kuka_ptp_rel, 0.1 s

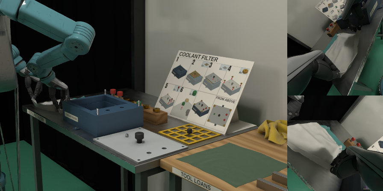R joints 66 31 -121 122 9 -80 112, 311 -101 43, -5 0 -100, 99 10 -5, 0, tips 14 42 122, 21 55 124, 5 55 124. L joints 22 43 -73 128 2 -71 58, 288 110 51, -5 2 -100, -92 38 5, 0, tips 13 -42 125, 17 -50 125, 5 -48 125. Torso joints 418. Base. Camera -447 -1663 511, 60 76 -24, 79 -62 0

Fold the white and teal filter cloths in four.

R: PTP_REL {A1 0.90, A2 0.25, A3 0.62, A4 0.01, A5 1.85, A6 0.74, A7 -0.86}
R: GRIP(0.3)
L: PTP_REL {A1 0.88, A2 -0.49, A3 0.70, A4 0.00, A5 1.72, A6 -1.26, A7 -0.16}
